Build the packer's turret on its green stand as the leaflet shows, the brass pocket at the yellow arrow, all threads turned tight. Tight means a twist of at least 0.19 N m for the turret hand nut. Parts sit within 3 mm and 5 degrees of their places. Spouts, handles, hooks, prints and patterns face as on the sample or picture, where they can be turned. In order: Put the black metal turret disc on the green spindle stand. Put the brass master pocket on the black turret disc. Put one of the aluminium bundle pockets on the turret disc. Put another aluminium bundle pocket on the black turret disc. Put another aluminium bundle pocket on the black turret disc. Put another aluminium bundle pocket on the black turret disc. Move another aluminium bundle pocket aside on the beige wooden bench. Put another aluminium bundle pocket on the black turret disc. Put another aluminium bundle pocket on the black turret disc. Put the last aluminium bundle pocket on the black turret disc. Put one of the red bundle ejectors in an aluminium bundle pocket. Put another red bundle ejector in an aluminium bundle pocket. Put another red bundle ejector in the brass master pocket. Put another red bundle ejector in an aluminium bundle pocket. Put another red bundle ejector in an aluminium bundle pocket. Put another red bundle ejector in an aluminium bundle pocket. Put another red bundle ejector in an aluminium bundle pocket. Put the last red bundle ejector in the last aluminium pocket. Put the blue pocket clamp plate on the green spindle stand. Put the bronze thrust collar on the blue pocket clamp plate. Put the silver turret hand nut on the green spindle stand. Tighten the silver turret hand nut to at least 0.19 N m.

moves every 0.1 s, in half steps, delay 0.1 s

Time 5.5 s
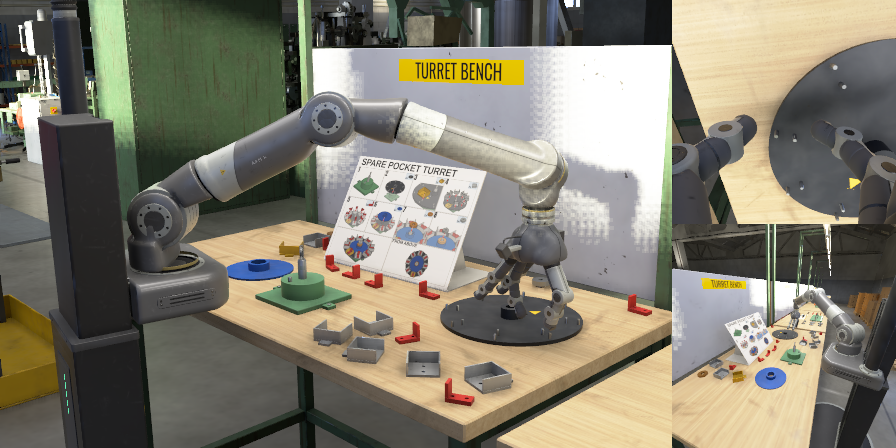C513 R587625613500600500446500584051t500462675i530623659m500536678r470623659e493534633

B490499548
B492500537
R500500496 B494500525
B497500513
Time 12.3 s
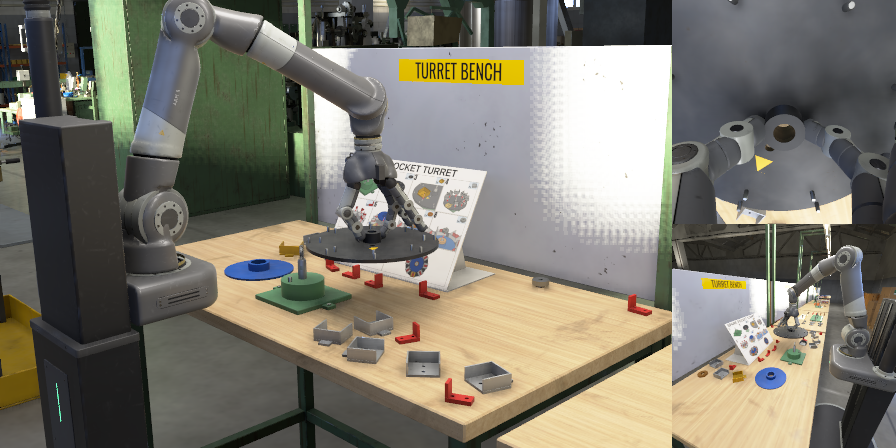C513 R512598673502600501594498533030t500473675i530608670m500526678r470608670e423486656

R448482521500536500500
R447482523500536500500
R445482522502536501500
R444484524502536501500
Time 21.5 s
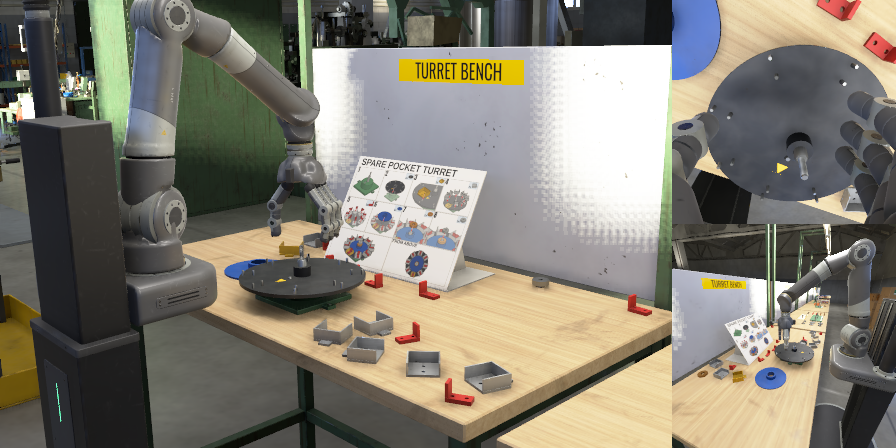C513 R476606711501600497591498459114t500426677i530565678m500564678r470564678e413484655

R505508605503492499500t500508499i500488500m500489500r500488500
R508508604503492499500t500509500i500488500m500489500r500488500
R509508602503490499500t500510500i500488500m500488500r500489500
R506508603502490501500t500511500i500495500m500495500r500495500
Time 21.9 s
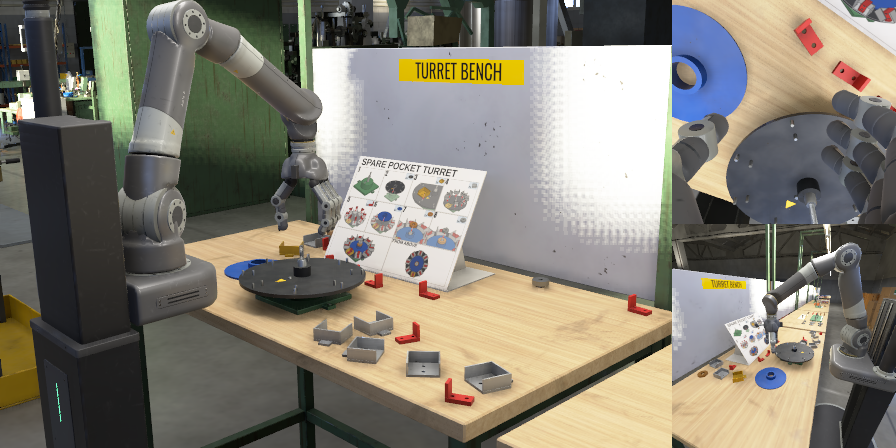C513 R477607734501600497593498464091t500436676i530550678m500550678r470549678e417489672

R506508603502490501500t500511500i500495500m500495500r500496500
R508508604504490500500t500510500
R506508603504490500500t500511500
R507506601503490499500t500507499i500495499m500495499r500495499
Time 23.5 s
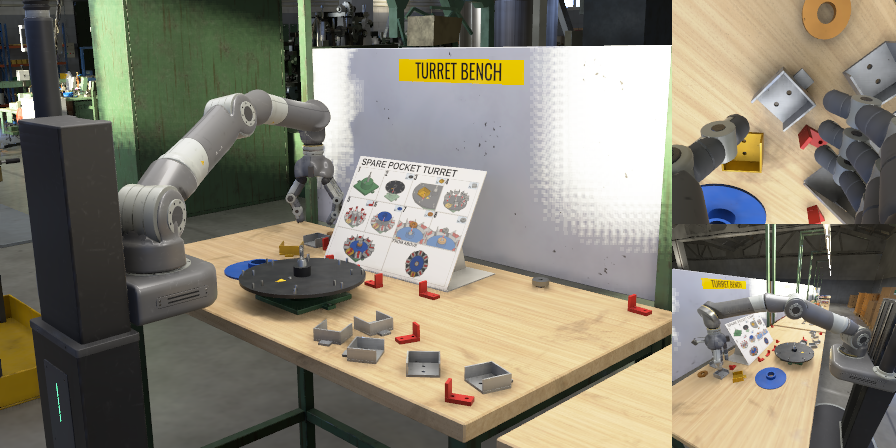C513 R482620809500600500599500486066t500455676i530544678m500544678r470544678e435540723

hold
hold
hold
B492500500
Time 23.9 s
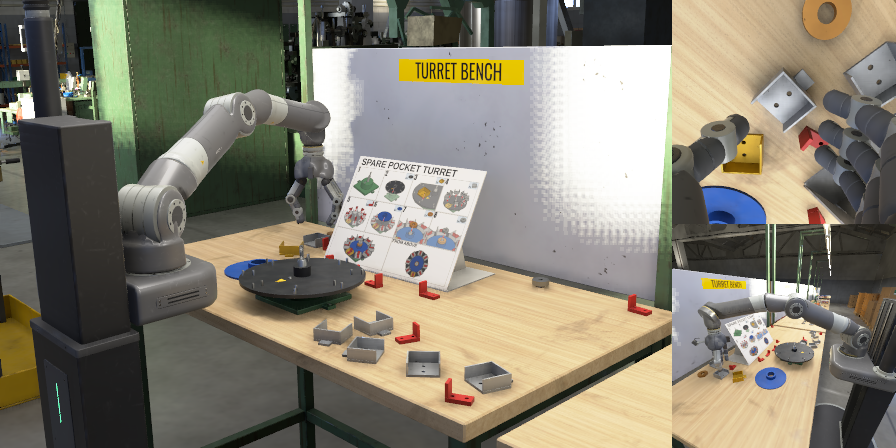C513 R481620809500600500599500486066t500455676i530544678m500544678r470544678e435540722

B477500500
R497498496 B461500500
B453500500
R498498499500500500500 B453500499
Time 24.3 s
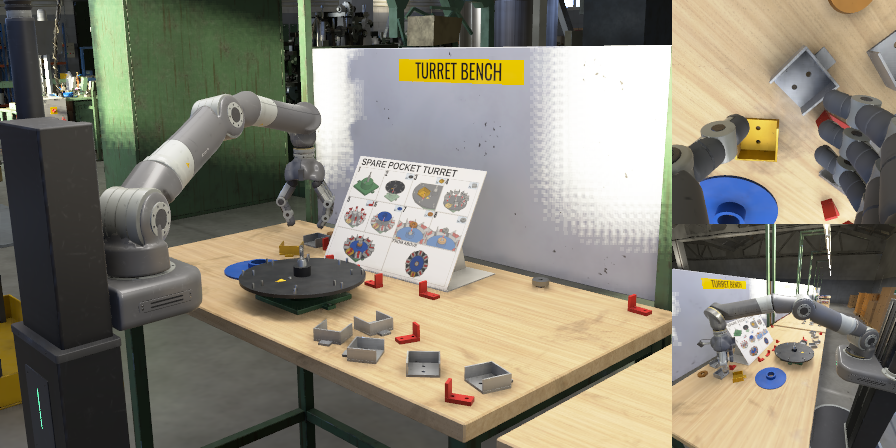C513 R473621801500600500599500485066t500455676i530544678m500544678r470544678e428540716

R502500501 B461500499
B475500500
hold
hold
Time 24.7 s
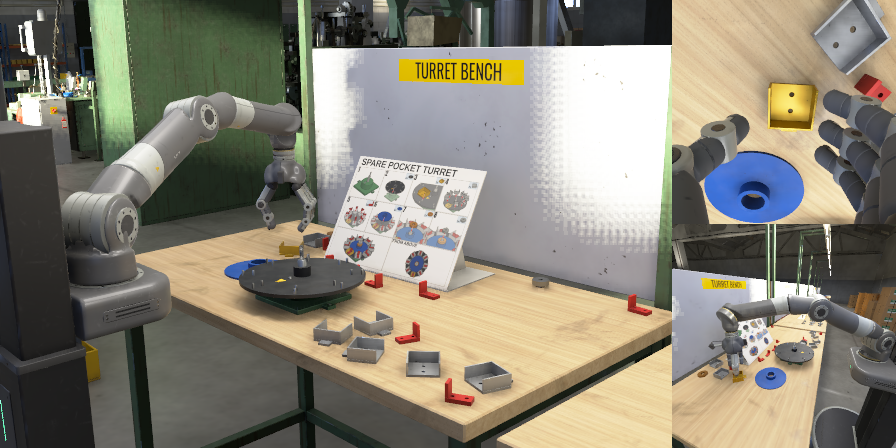C513 R461620791500600500599500485066t500455676i530544678m500544678r470544678e415540706

hold
hold
hold
hold
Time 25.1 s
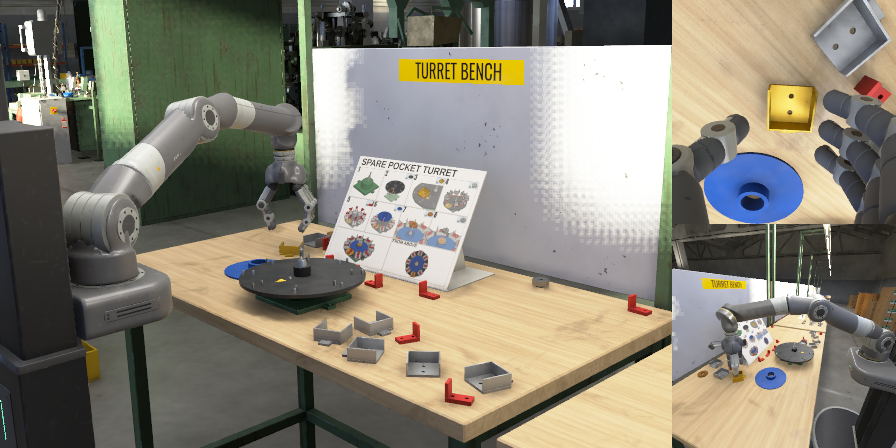C513 R462620792500600500599500485066t500455676i530544678m500544678r470544678e415540706

R510528494
R515554487500502500500
R513560491
R505548498
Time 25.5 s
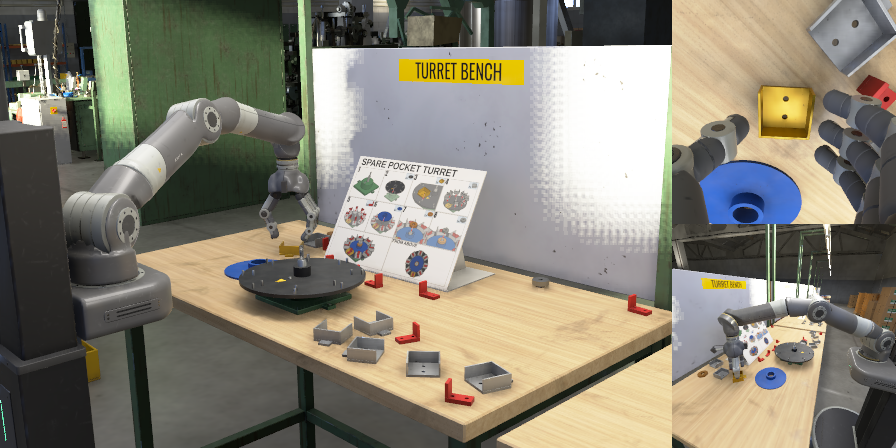C513 R464628790500600500599500484066t500455676i530544678m500544678r470544678e416541706

R498532499
R498518499
R500506500
hold
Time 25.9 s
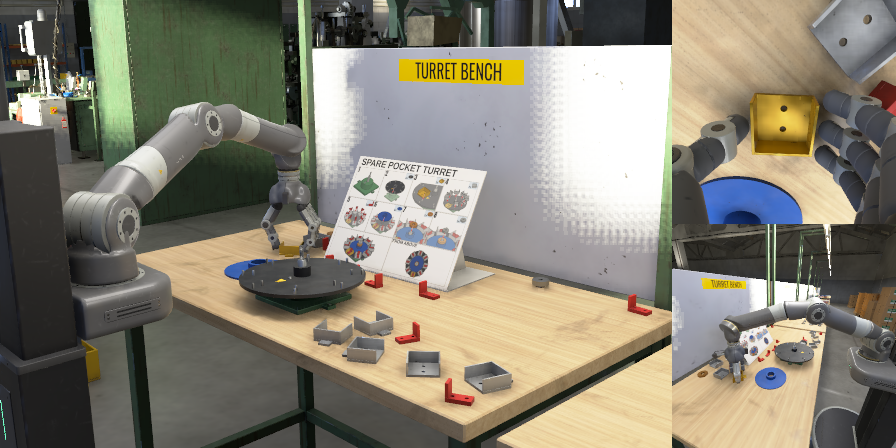C513 R464634790500600500599500484066t500455676i530544678m500544678r470544678e417543707

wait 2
Rt500504500i500496500m500496500r500496500
Rt500505500i500495500m500495500r500495500
Rt500505500i500495500m500495500
Rt500505500i500495500m500495500r500495500
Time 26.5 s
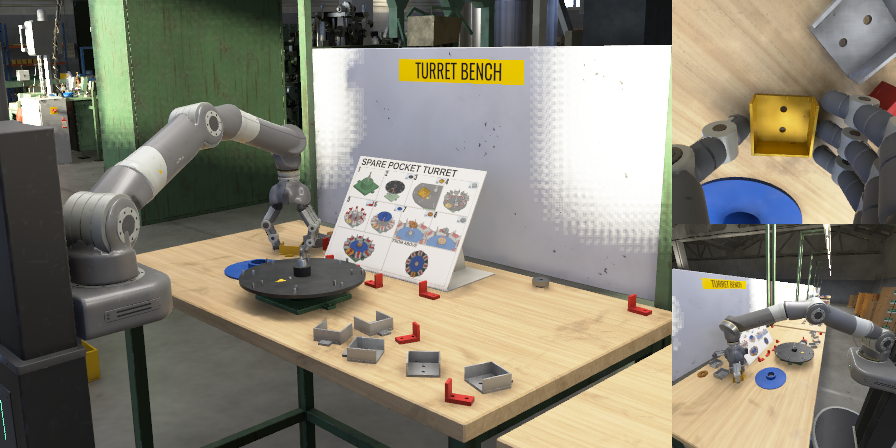C513 R464634790500600500599500484061t500457676i530541678m500541678r470541678e417543707

Rt500499500i500495500m500495500r500495500
Rt500501500i500500501m500499500r500501500
Rt500513497i500495499m500495499r500496499
Rt500526493i500490498m500490498r500490498
R500496500t500534489i500484496m500484496r500483496
R500484500t500532490i500484496m500483496
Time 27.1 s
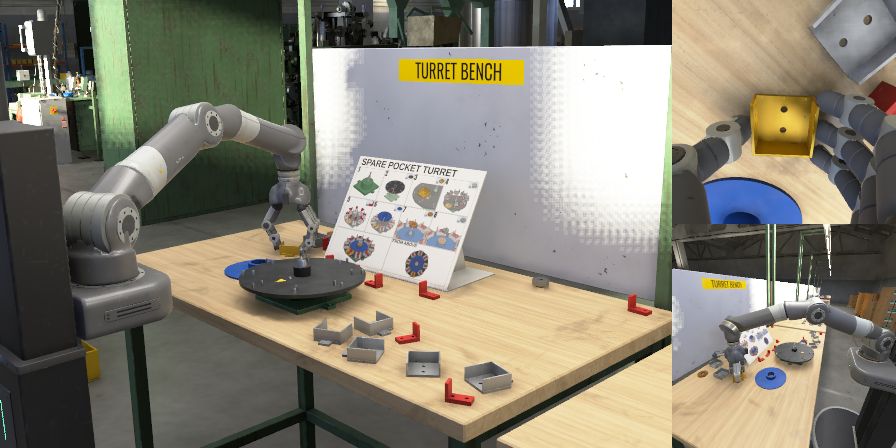C513 R464634790500600500599500484055t500460676i530538678m500538678r470538678e417543707

R501470498t500532490i500482496m500482496r500482496
R499450488500496500500
R498440472500490500500
R494444448500478500500
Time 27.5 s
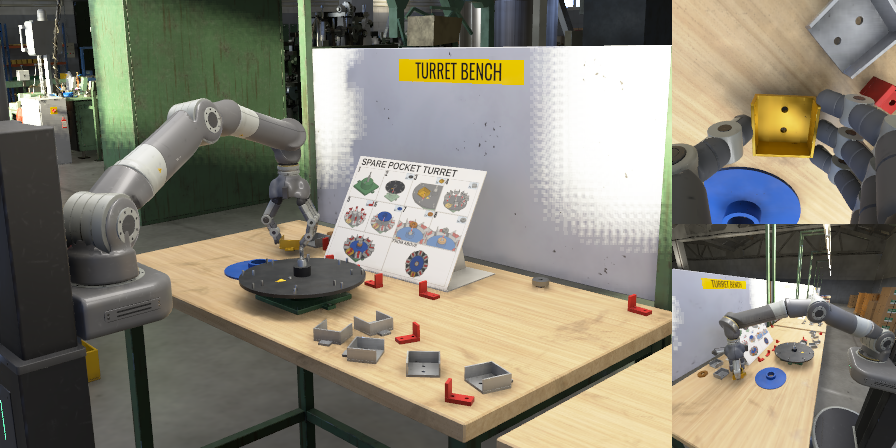C513 R464629789500600500599500486054t500461675i530538678m500538678r470538678e416540705

R491458427499468502500
R490472420499464502500
R491482422500464500500
R491486427498462499500
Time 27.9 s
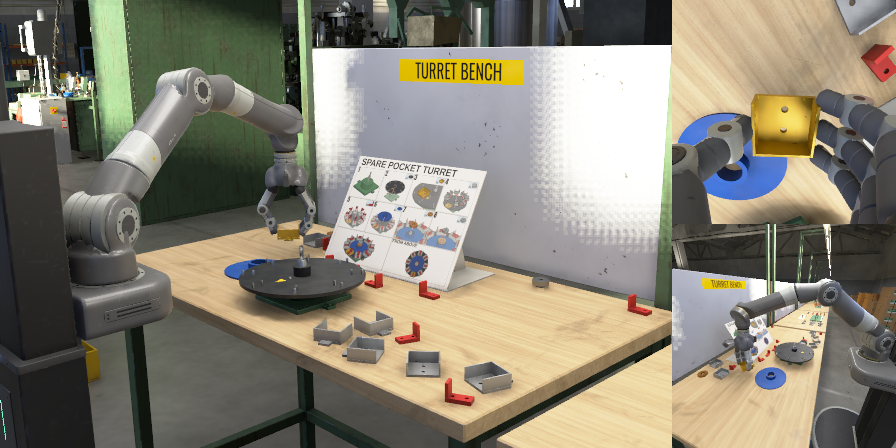C513 R463619776500600501600500507054t500461675i530538678m500538678r470538678e413521695

R492486429497462501500
R495486433497464501500
R496488436500464500500
R492488438500462500500
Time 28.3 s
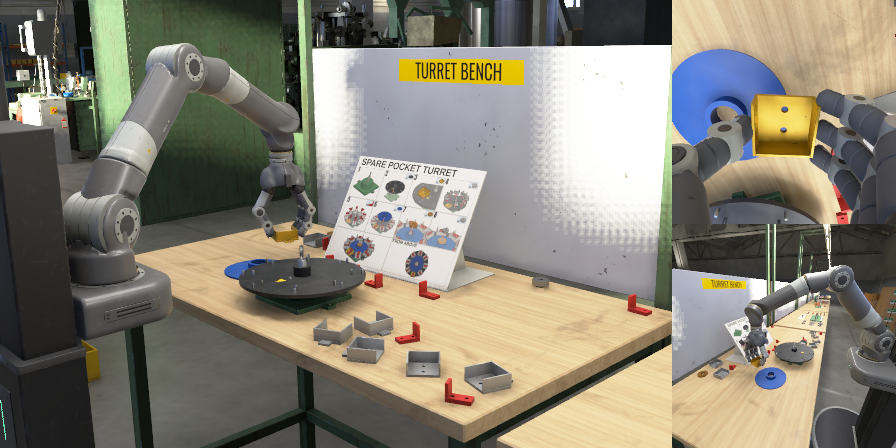C513 R461617760500600500594500535054t500461675i530538678m500538678r470538678e412509683

R492488438497462501500
R496488440497464501500
R495488442500464500500
R495488442500462500500
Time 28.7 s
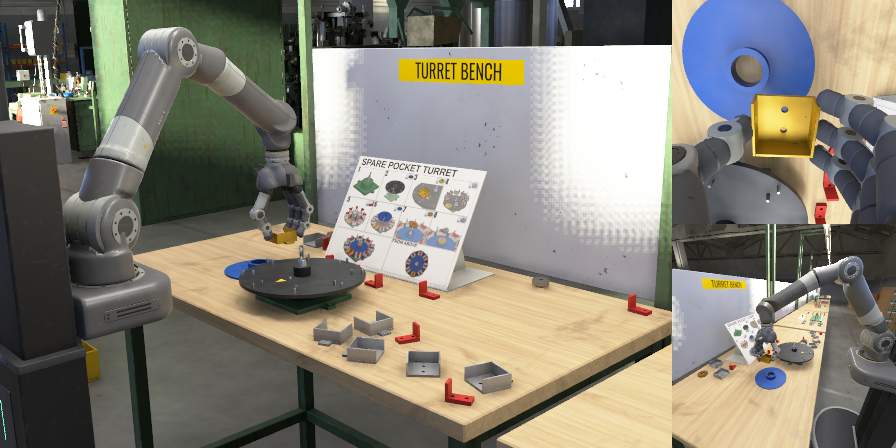C513 R460614747500600500580500561054t500461675i530538678m500538678r470538678e411501673

R492488443497462501500
R494488444497464501500
R494488444500464500500
R494488444500464500500
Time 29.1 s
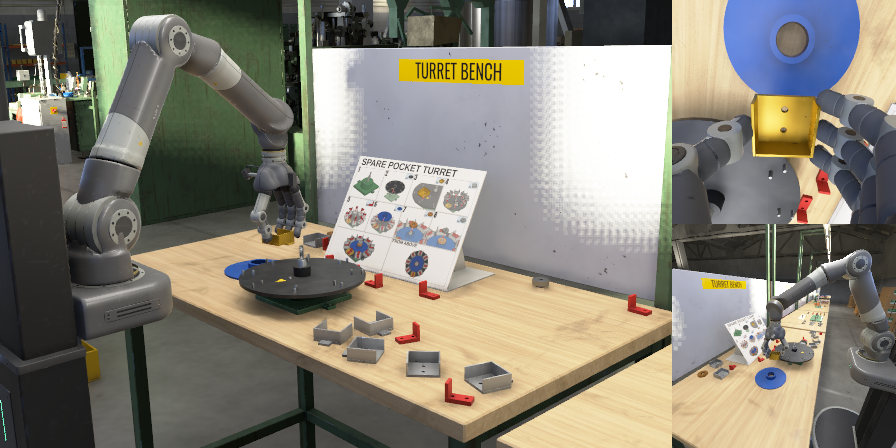C513 R458612734500600501559500581054t500461675i530538678m500538678r470538678e409495663

R494490444498464499500
R493490446497462501500
R494488444499462502500
R495488442500464500500
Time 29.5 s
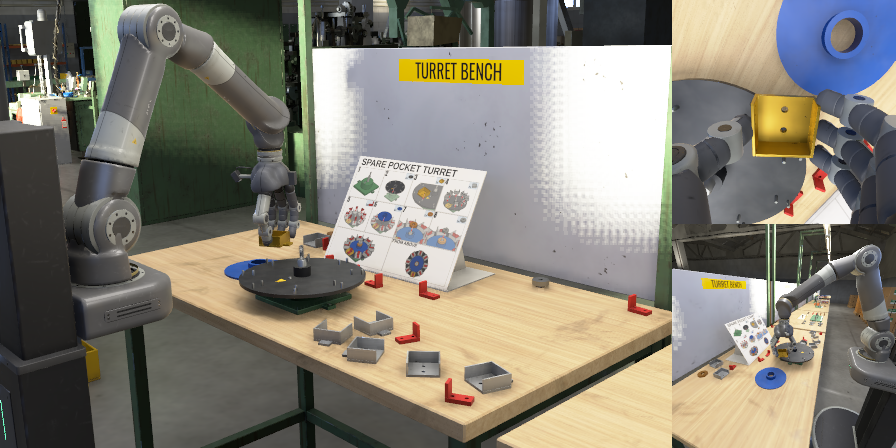C513 R457610722500600501533499594054t500461675i530538678m500538678r470538678e406490653

R495490442500464500500
R493488441497462501500
R494488439497462501500
R494488439500464500500
